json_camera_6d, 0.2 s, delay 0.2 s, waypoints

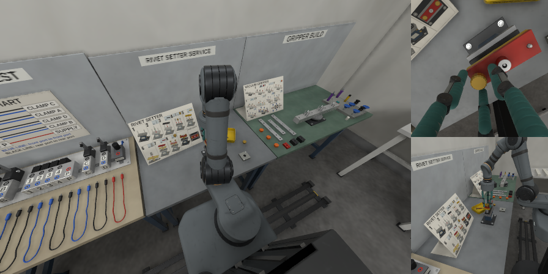R 16 18 822, 0 65 76, 85 -40 35, 43. Camera 823, 0 -66 -75
{"arm": {"position": [0.016, 0.018, 0.822], "rotation": [-0.531, -0.643, 0.552, 0.848, -0.401, 0.348], "gripper": 0.043}}

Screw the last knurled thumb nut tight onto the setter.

{"arm": {"position": [0.016, 0.008, 0.811], "rotation": [-0.535, -0.641, 0.551, 0.845, -0.404, 0.350], "gripper": 0.043}}
